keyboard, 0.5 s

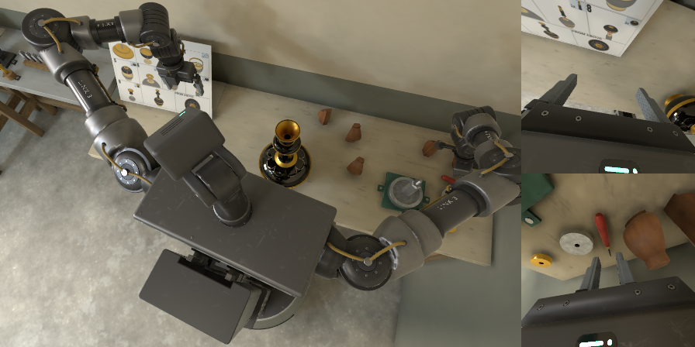R 655 1021 367, 40 89 -22, 48 0 88, 28. L -302 866 646, 0 100 0, 97 0 -26, 106. Base. Camera 1098, -5 93 35, 100 5 0

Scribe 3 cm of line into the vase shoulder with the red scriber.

R> f25 s1
